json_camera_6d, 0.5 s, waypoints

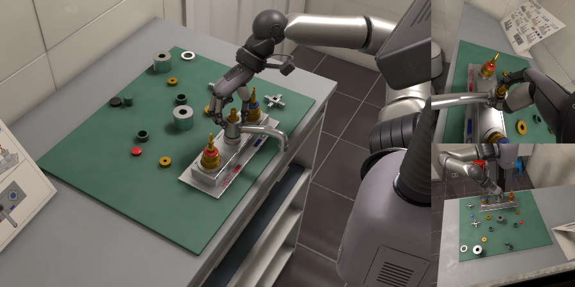R 34 -47 1060, 9 85 51, -95 23 -22, 28, tips 12 17 104, 20 58 105, 5 59 105, -9 36 47. Camera 815, 1 -70 -71
{"arm": {"position": [0.034, -0.047, 1.060], "rotation": [0.302, 0.466, -0.832, -0.949, 0.231, -0.215], "gripper": 0.028, "thumb": [0.012, 0.017, 0.104], "index": [0.020, 0.058, 0.105], "middle": [0.005, 0.059, 0.105], "ring": [-0.009, 0.036, 0.047]}}

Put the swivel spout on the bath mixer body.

{"arm": {"position": [0.035, -0.045, 1.062], "rotation": [0.304, 0.462, -0.833, -0.948, 0.235, -0.216], "gripper": 0.014, "thumb": [0.011, 0.023, 0.103], "index": [0.020, 0.055, 0.104], "middle": [0.005, 0.056, 0.104], "ring": [-0.009, 0.036, 0.047]}}
